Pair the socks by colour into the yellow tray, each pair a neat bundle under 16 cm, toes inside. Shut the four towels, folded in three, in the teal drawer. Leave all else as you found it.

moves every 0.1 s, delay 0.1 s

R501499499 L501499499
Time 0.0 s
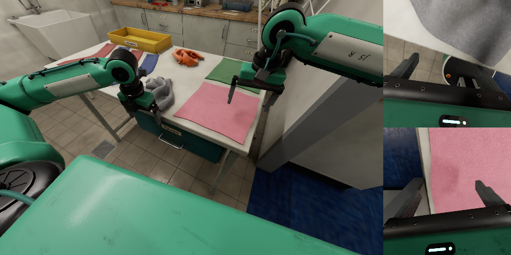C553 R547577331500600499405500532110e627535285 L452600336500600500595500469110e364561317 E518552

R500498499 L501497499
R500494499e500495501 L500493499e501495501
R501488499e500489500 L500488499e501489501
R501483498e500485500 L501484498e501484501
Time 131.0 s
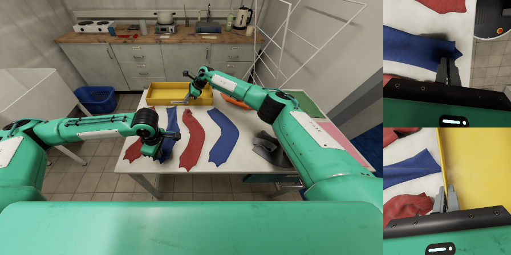C552 R489634405443582500500501600005e575579330 L463633315500600499474499403004e372585305 E500552

L501510513501505500500
L501510512501506500500
L500510510500506500500
L500510509500505500500
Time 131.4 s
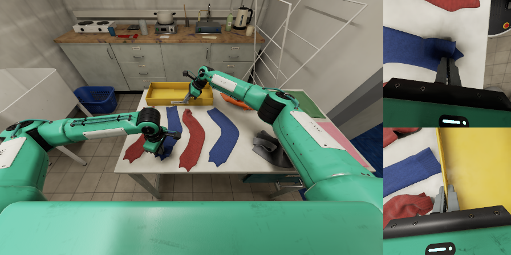C552 R489634405443582500500500600005e575579330 L463638321500600499466499406004e373586305 E500552

L501508505
L501505502
L500502500
L500500499500501500500
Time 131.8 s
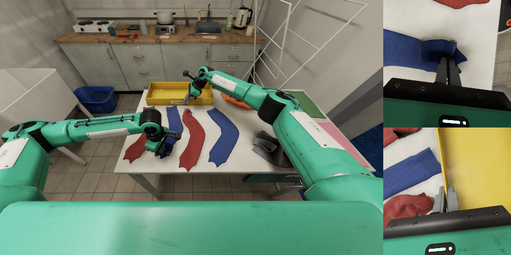C552 R489634405443582500500500600005e575579330 L463641323500600499463499407004e373587305 E500552

hold
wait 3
L501500499
hold
hold
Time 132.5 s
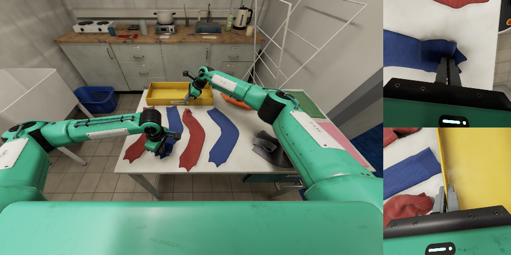C552 R489634405443582500500500600005e575579330 L463642323500600499463499407004e373587305 E500552

L500500499
hold
L501500499
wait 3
L500500498501500500537
L499500494
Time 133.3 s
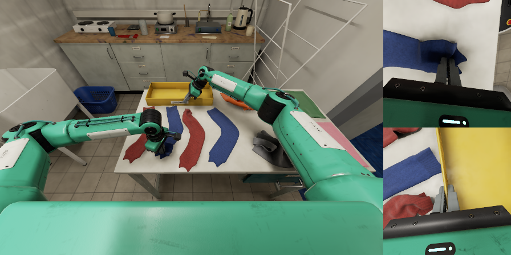C552 R489634405443582500500500600005e575579330 L463642323500600500463500407004e373588305 E500552

L498499491
L497499491
L497500492
hold
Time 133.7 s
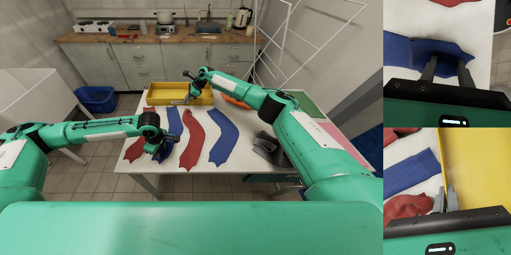C552 R489634405443582500500500600005e575579330 L462642319500600500463500407040e371588303 E500552

hold
L501500499
hold
hold
L501495499
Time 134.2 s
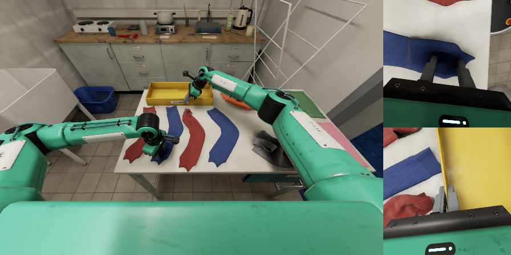C552 R489634405443582500500500600005e575579330 L462642319500600500463500407040e371588303 E500552

L501488499
L501481501
L501477504
L502479513500497500500
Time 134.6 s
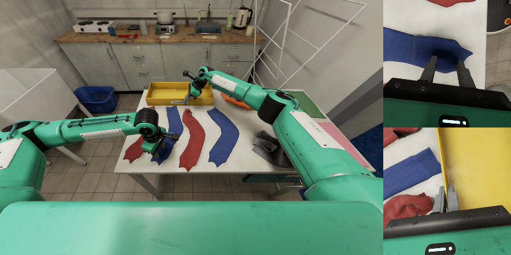C552 R489634405443582500500500600005e575579330 L462635320500600500463500407041e371585305 E500552

L502484524500494501500
L503490534499492501500
L505494542500490500500
L505496546500489500500
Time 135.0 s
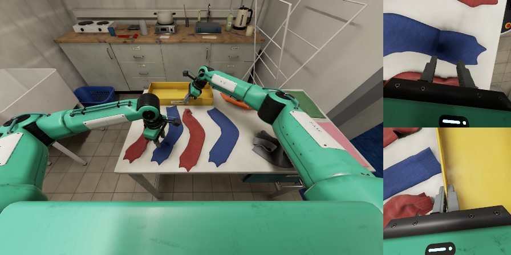C552 R488634405443582500500500600005e575579330 L463630335499600499474499403041e375582309 E500552

L505497547500490500500
L505497547501490500500
L505496547501489500500
L505496547501489500500e521494516
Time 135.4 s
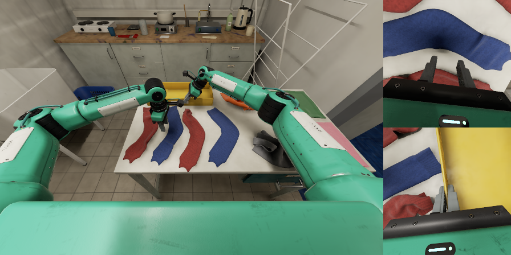C552 R489634405443582500500500600005e575579330 L465629356500600499490499400041e383581315 E500552

L505497546501490500500
L504498545501490500500
L504500543501490500500
L504503537501493500500
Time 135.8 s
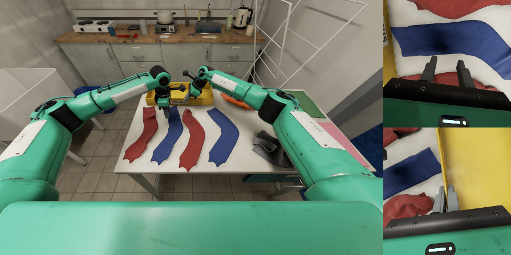C552 R488634405443582500500500600005e575578330 L466628377500600498506499400041e393579321 E500552

L504506531501497500500
L503510526
L503512522
L502511516
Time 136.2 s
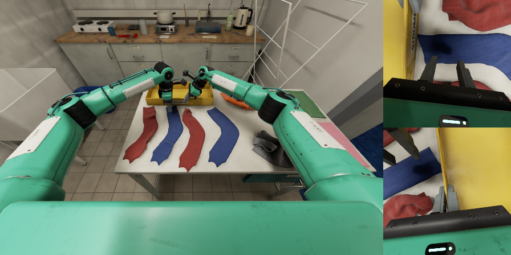C552 R488634405443582500500500600005e575578330 L467633389500600498509499400041e402580325 E500552

L502507511
L501503505
hold
L500499499
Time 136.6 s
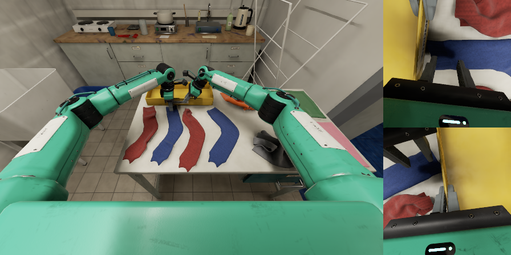C552 R488634405443582500500500600005e575578330 L468635392500600499509499400041e404580326 E500552

hold
L500500499501499500500
L501505500501496500500
L501510500500493500500
L501512500500492500500
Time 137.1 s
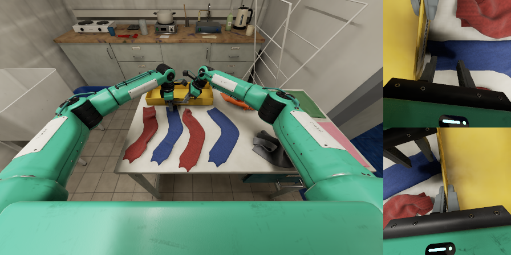C552 R488634405443582500500500600005e575578330 L468637393500600500513500401041e405582325 E500552

L501511500501493500500e504503500
L501506499501496500500
L500500499
hold
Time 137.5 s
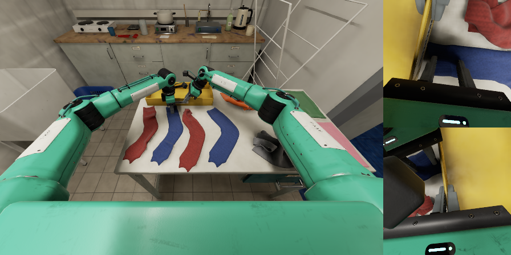C552 R488634405443582500500500600005e575579330 L468641393500600500521501402041e405583325 E500552

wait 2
L500500499
L500502499
L501503499
L501502499
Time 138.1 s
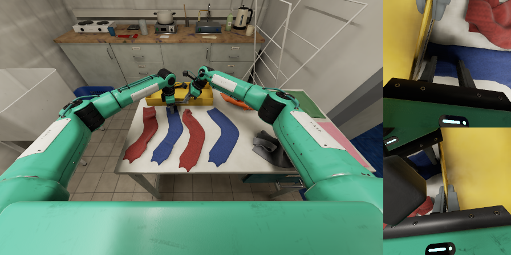C552 R488634405443582500500500600005e575579330 L468642393500600501521501402041e405583325 E500552

L500502498
L500503498
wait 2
L500502499500500500490
L500502499500500500490
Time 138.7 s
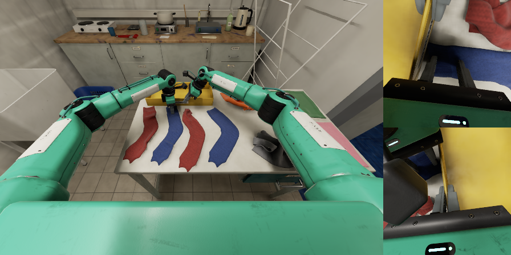C552 R488634405443582500500500600005e575579330 L468642393500600501521501402041e405583325 E500552

L500502498499500500490
L500503498499500500490
L500502499500500500490
L500502498500500500490
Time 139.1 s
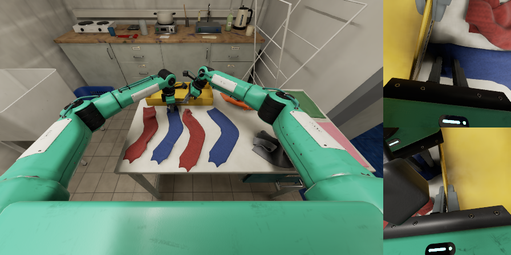C552 R488634405443582500500500600005e575579330 L468642394500600501521500402018e405583325 E500552

L500503498500500500491
L500503498500500500494
L500502498500500500495
hold
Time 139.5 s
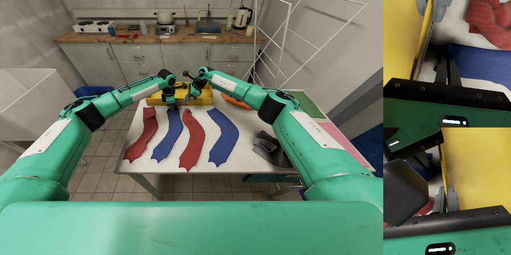C552 R488634405443582499500501600005e575579330 L468642394500600501521501402004e405583325 E500552

L499503498
hold
L500503498499500500490
hold
hold
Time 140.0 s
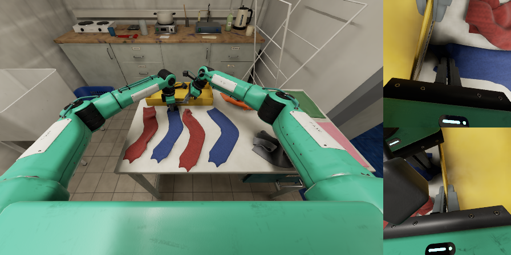C552 R488634405443582499500501600005e575579330 L468642394500600501521501402004e405583325 E500552

hold
L499502498
hold
L500503498
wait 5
L499502498
L499501497
L500500496
L500498496
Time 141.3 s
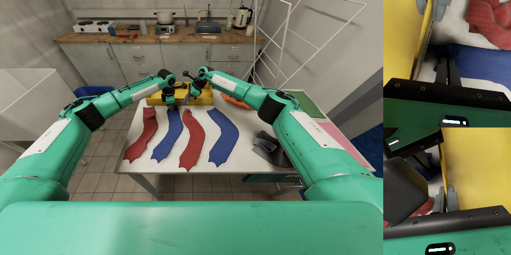C552 R488634405443582499500501600005e575579330 L468642393500600501521501402004e405583325 E500552

L499496495
L500496495
L501497494
L501498493
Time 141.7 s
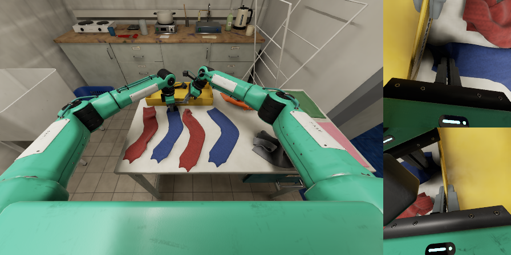C552 R488634405443582499500501600005e575579330 L468641392500600501521501402004e404583325 E500552

L500498493
L500499493
L501499492
L501499492
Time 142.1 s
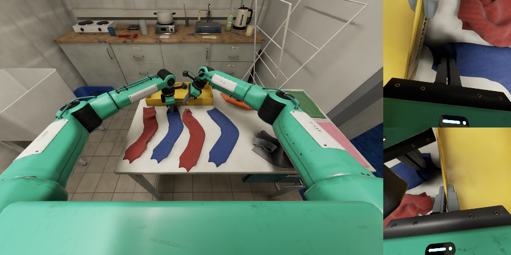C552 R488634404443582499499501600005e575579330 L468641390500600501521501402004e402584324 E500552

L501500492499500501500
L501500491
L501500491
L502500490
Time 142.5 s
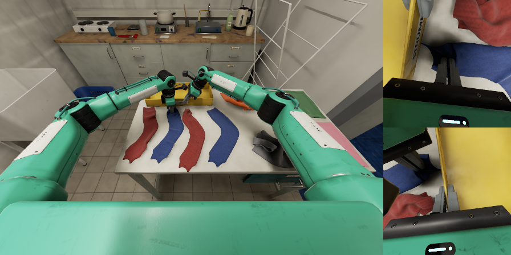C552 R488634404443582498498501600005e575579330 L468640388500600502522502402004e401584324 E500552

L502500490
R500499499500500500500 L500499499500500500500
R501499499 L500500500499500500500
hold
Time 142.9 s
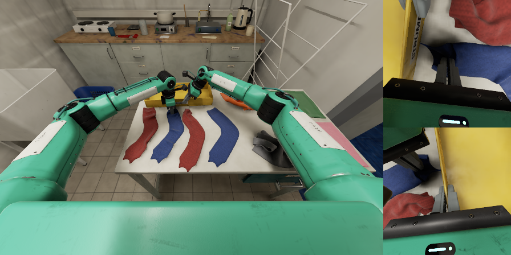C552 R488634403443582496495502600005e574579330 L469640388500600503523503403004e401584324 E500552

L501499497499501500500
hold
hold
L500500497
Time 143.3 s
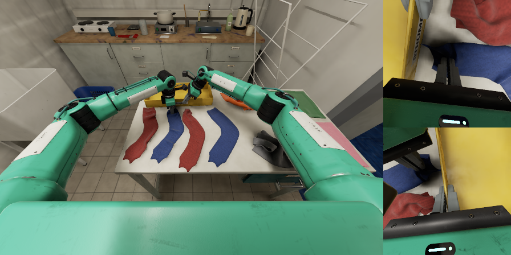C552 R488634403443582496496502600005e574579330 L469640388500600502522502402004e401584324 E500552

L500500497498501500500
L500500496
L501499495
L501499493
L501499492
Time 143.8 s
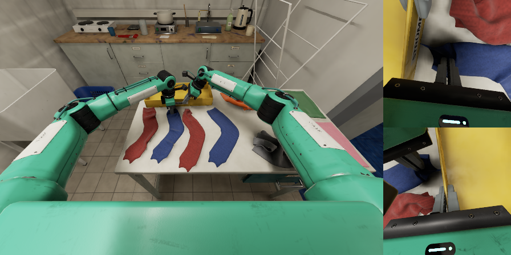C552 R488634403443582496496502600005e574579330 L469640387500600501522501402004e401584323 E500552

L501499492
L500499492
L500499492498501500500
L500498495
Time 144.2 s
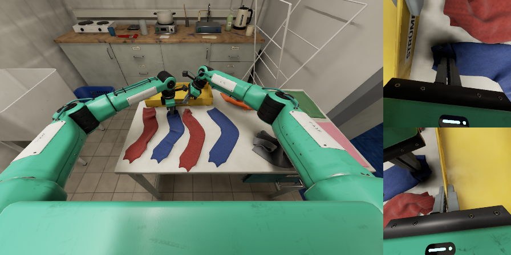C552 R488634404443582497497501600005e575579330 L469640385500600500521500402004e400584323 E500552

L501499495
L501499495
L500498495
L500498495499500500500
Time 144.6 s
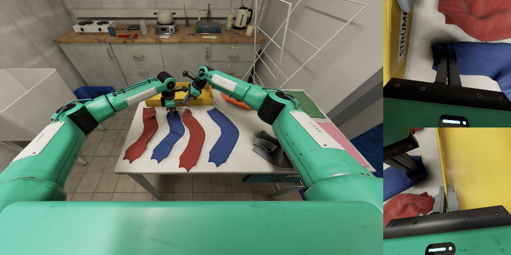C552 R488634404443582497497501600005e575579330 L469640383500600500521500402004e399585322 E500552

L501498495
L501498495
L501498494
L501498494
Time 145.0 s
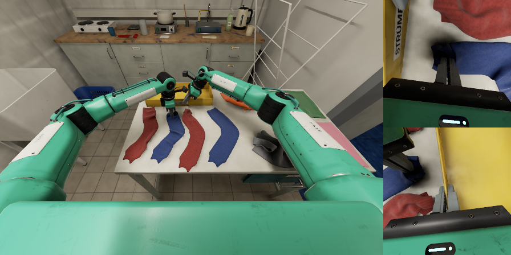C552 R488634404443582497497501600005e575579330 L469640381500600499521499402004e398585322 E500552

L501498495
L500498496
L500499496
hold
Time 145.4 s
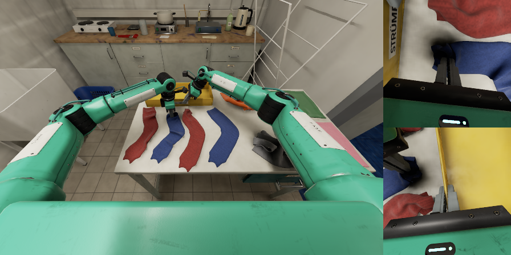C552 R488634404443582497497501600005e575579330 L469639379500600499521499402004e397585322 E500552

hold
hold
R500498500501501500500
R501498501501502500500
R501498501501502500500
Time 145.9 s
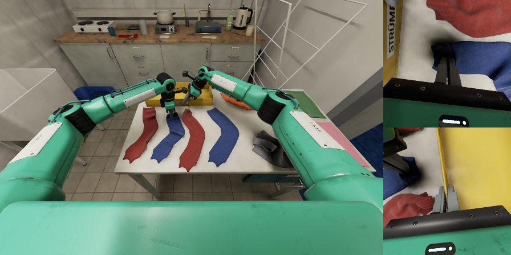C552 R488634404443582498498501600005e575579330 L469639379500600499521499402004e397585322 E500552

R501498501501502500500
R501498500
hold
R501498499
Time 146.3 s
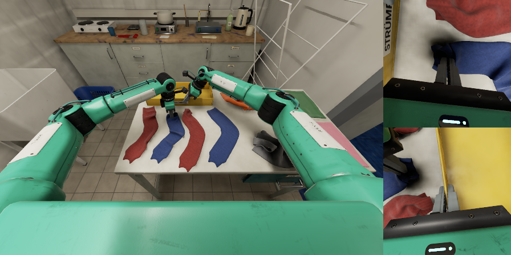C552 R488634405443582499500501600005e575579330 L469639379500600499521499402004e397585322 E500552

hold
R500498499501500500537
R501498499
R502497498
R504495498
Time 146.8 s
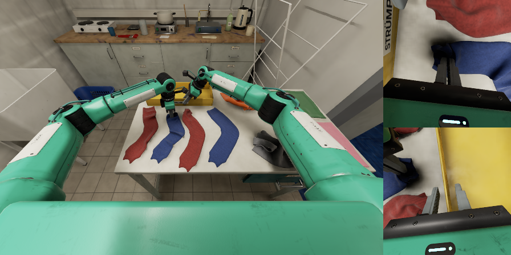C552 R489634405443582500500500600042e576578330 L469639379500600499521499402004e397585322 E500552

R505492499
R509486499
R512480498
R514476498
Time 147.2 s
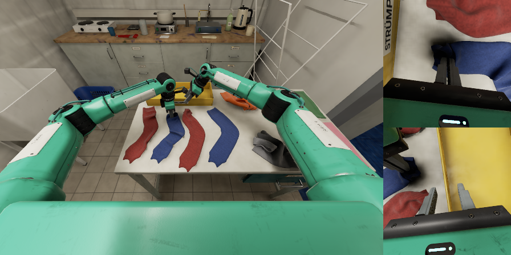C552 R492628405443582500500500600042e580576330 L469639379500600499521499402004e397585322 E500552

R514476496
R515480488500502497500
R516485479499503494500
R518489468498504490500
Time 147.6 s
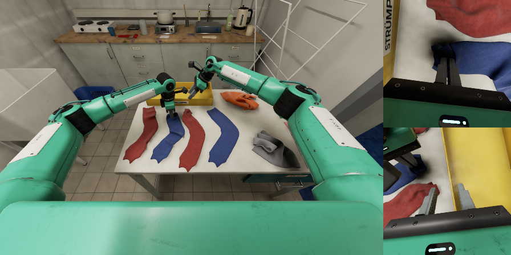C552 R499620400447585501503500600042e589570329 L469639379500600499521499402004e397585322 E500552

R518494458497506487500
R518496453497507486500
R517497452497506485500
R511497453497506486500
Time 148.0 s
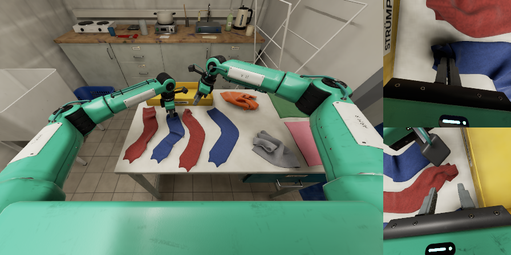C552 R506618381465594502513503599042e601561325 L469639379500600499521499402004e397585322 E500552

R503499454497506488500 L500499499
R493501455498506490500e497487502
R485503456499506492500e488489505
R481504455499506492500e482491507
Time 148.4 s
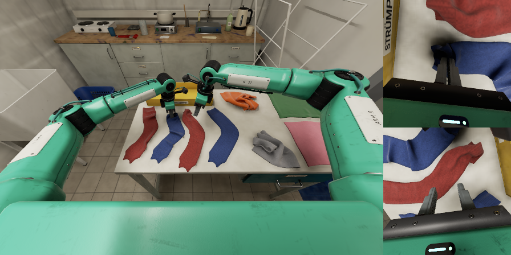C552 R504619361480598502523502597042e601555326 L469640379500600499521499402004e397585322 E500552

R480504455499506492500
R480503456499505493500
R480503456499505493500
R480504456499506493500
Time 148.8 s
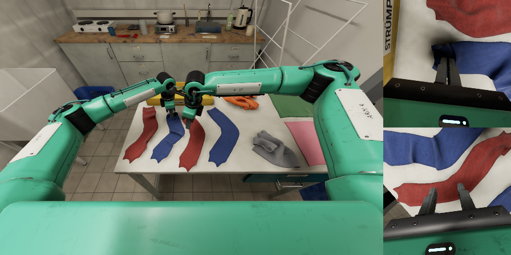C552 R495620342492600502532500595042e590551329 L469639379500600499521499402004e397585322 E500552

R478505458499506494500
R474506466499504496500
R469508474499503498500
R465509479499502499500
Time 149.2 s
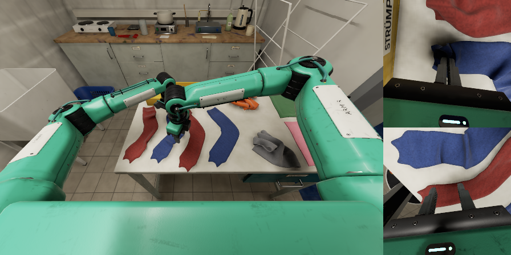C552 R483623327499600501538499592042e575552333 L469639379500600499521499402004e398585322 E500552

R462510482500501500500
R463511484500501500500e458505501
R466512486500502500500e463508500
R475513490e475511499
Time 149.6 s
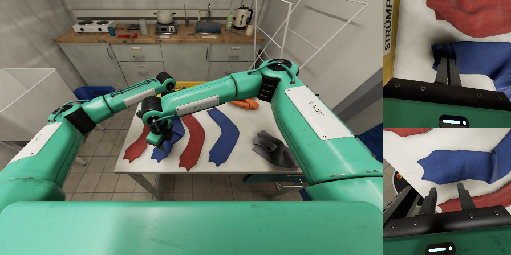C552 R467628320501600501541499591042e557555334 L469639379500600499521499402004e398585322 E500552

R485516493
R494514497
R499510499
R500505499
